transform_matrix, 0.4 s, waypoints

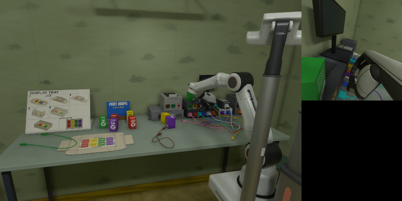R 764 -95 923, 42 -19 -89, -3 -98 19, 0, tips 23 53 154, 27 80 157, 9 64 89, -15 61 79, -31 59 72. Base. Camera -563 670 1391, 94 -21 -27, -21 -98 1
matrix: 0.905 -0.031 0.424 0.764 0.055 -0.980 -0.189 -0.095 0.421 0.195 -0.886 0.923; gripper: 0.000; thumb: 0.023 0.053 0.154; index: 0.027 0.080 0.157; middle: 0.009 0.064 0.089; ring: -0.015 0.061 0.079; little: -0.031 0.059 0.072
base: 0.000 0.000 0.000

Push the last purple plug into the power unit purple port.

matrix: 0.906 -0.040 0.420 0.771 0.046 -0.980 -0.193 -0.094 0.420 0.195 -0.887 0.923; thumb: 0.031 0.078 0.141; index: 0.031 0.056 0.142; little: -0.030 0.059 0.073
